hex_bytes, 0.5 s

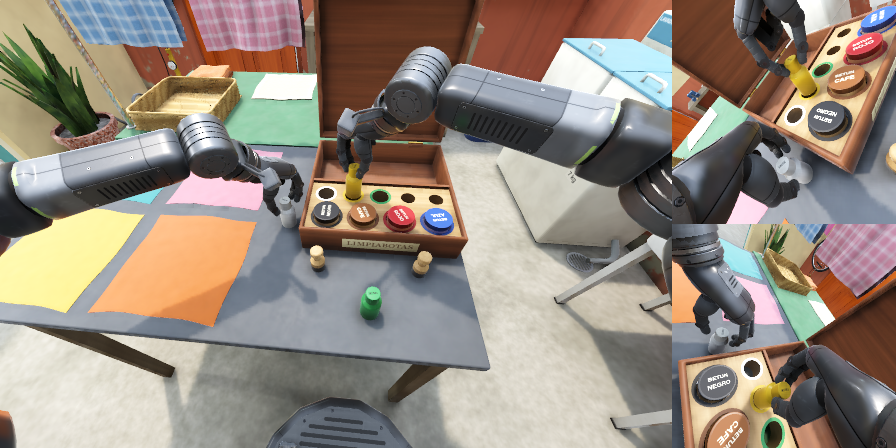R 34 343 439, 0 100 0, -57 0 82, 17, tips 15 29 124, 24 61 125, 6 62 125, -10 43 56, -22 42 51. L -117 412 408, 0 100 0, -58 0 -81, 40, tips 15 -19 124, 24 -75 126, 6 -74 126, -10 -40 66, -21 -39 59. Base. Head 5 42. Camera 1282, -1 77 64, 100 1 0

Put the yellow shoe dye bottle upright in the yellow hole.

7F97FF8687EC7F07FFF8B80B80380C7FA7F47FE80080080080080080080080080080080080080080080096E800800800800800800800800800800800800800800800800800800800800
